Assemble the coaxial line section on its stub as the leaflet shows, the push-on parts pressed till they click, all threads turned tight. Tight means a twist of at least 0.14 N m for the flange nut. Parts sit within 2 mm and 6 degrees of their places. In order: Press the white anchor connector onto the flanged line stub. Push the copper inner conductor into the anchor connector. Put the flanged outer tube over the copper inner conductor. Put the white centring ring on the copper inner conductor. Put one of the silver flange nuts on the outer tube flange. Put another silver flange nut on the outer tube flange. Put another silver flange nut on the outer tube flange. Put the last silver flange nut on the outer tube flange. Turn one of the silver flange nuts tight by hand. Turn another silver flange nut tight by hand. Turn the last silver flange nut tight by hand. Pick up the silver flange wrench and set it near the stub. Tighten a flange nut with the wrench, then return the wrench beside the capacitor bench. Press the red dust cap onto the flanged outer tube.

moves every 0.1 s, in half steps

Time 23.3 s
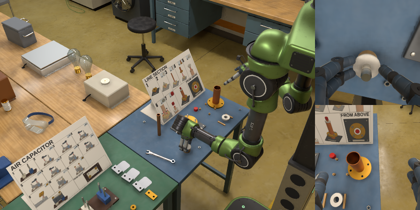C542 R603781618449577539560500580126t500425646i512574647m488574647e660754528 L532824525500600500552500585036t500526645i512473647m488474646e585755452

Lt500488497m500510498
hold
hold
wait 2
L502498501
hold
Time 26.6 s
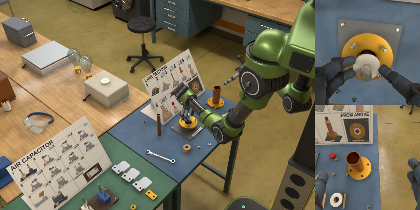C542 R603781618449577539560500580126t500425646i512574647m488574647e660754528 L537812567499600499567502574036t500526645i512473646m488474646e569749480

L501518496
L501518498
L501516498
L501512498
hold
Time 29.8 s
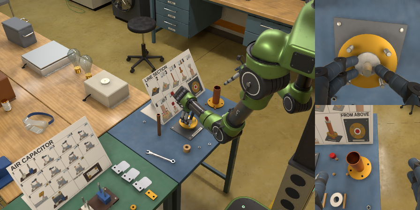C542 R603781618449577539560500580126t500425646i512574647m488574647e660754528 L537817567498600500567501574025t500520644i512477646m488478646e568749481

hold
L501510498t500488496i500514496m500512496
L501498498
L501492498t500486496i500515496m500514496
Lt500485495
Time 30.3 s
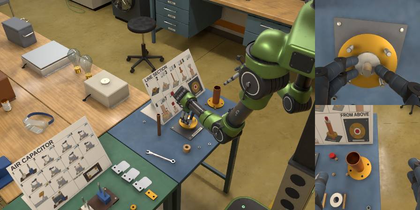C542 R602782619449577539560500580126t500425646i512574647m488574647e660754528 L537817567499600499567502574025t500520644i512477647m488478646e569749480

Lt500484494i500516495m500515495
hold
Lt500482493i500517494m500516494
hold
Lt500481492i500518494m500517494
Lt500480491i500519493m500518493
L502490499
Lt500478491i500520493m500519493
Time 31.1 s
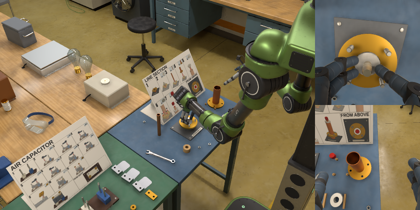C542 R603781618449577539560500580126t500425646i512574647m488574647e660754528 L537817567498600499567502574025t500520644i512477647m488479647e569749480

hold
L502492499t500482491i500520492m500519492
Lt500482492i500522492m500520493
Lt500486494m500507499
Lt500490496i500511497m500500502
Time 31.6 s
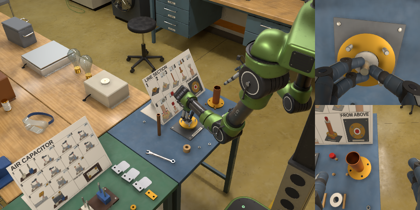C542 R603782619449577539560500580126t500425646i512574647m488574647e660754528 L537816568498600499567502574000t500509641i512487644m488497641e569749480

Lt500494498i500508498m500494503
Lt500497500i500505499m500492504
Lt500499500i500504499m500491504
Lt500498500m500494503
Lt500498500i500503500m500500501
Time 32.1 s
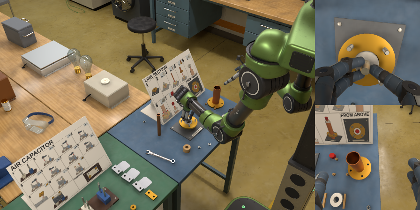C542 R603781618449577539560500580126t500425646i512574647m488574647e660754528 L537816568498600499567502574006t500511643i512487645m488489645e569749480

Lt500501501i500501501m500499501
Li500500501
Li500501500m500499500
Lt500499500
L501502496
L501504496
L501506496
hold
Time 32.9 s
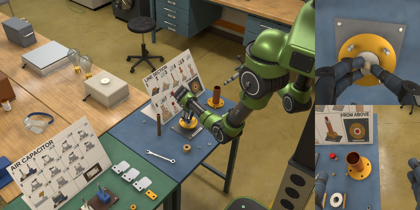C542 R603781618449577539560500580126t500425646i512574647m488574647e660754528 L537816567498600499567502574008t500513644i512487646m488488646e569749480

hold
hold
Lt500498500m500501500
Lt500498499
Lt500497499i500502500
Lm500501500
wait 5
L499498496
L499494496
hold
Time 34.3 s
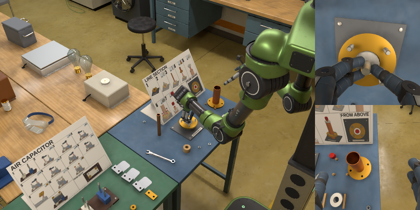C542 R603782618449577539560500580126t500425646i512574647m488574647e660754528 L537816567498600499567502574007t500512644i512487647m488490646e569749480

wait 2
Lt500498500i500501500
Lt500499500i500499500
Lt500501500i500498500m500498500
Lt500503500i500497500m500497500
Lt500504500i500496500m500495500
Lt500506500i500494500m500493501
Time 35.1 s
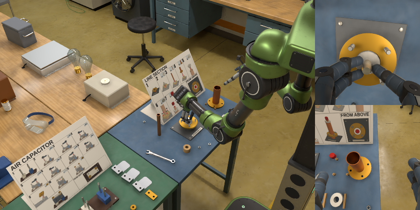C542 R603781618449577539560500580126t500425646i512574647m488574647e660754528 L537816567498600499567502574014t500516645i512484647m488486646e569749480

hold
Li500497500m500496501
Lm500497500
hold
L502490499
L501472498t500501500
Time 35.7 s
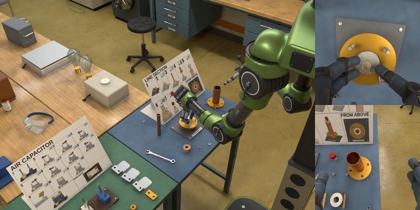C542 R603781618449577539560500580126t500425646i512574647m488574647e660754528 L537815567498600499567502574023t500520645i512480647m488480646e569749480

L499450496501498502500t500509501i500492500m500491501
L495434494501496504500t500510501i500491500
L485432489503490509500m500492500
L469442484508482515500t500503500
L453454475513476521500
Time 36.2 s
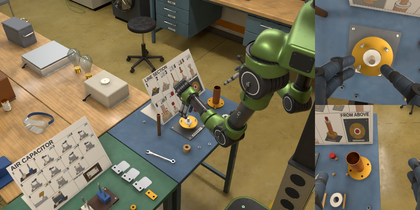C542 R603781618449577539560500580126t500425646i512574647m488574647e660754528 L533802566491600503561503579041t500530646i512471647m488471647e571750477

L440462471515472526500
L433466467515470527500
L431466466515470527500
L430466468513470527500
L431466466515470527500
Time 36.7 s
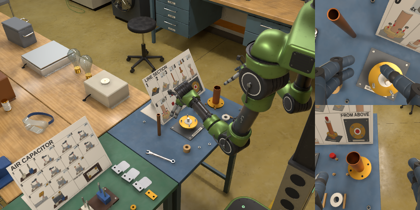C542 R603781618449577539560500580126t500425646i512574647m488574647e660754528 L517794559470595509540504592042t500530646i512471647m488471647e574753468

L435468468515472527500
L439468467513474525500
L448470472512478522500
L459474477509482517500
L474484484505486512500
